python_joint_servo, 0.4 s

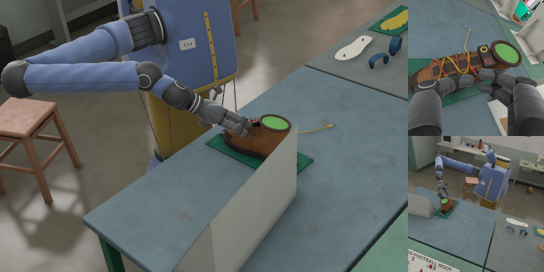R joints 111 64 -102 118 -39 16 151, 761 -168 910, 34 72 -61, 91 -8 42, 7, tips 0 -16 159, 15 14 160, -15 14 160. Torso joints 406. Base. Camera 1942 -880 1911, -73 35 -59, 49 87 -9
arm.servo_j([1.943, 1.121, -1.774, 2.068, -0.675, 0.278, 2.627])
arm.gripper.move(0.007)
arm.move_thumb(0.000, -0.016, 0.159)
arm.move_index(0.015, 0.014, 0.160)
arm.move_middle(-0.015, 0.014, 0.160)
torso.move(0.406)
base.move(0.000, 0.000, 0.000)

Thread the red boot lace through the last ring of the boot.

arm.servo_j([1.937, 1.115, -1.773, 2.065, -0.672, 0.273, 2.627])
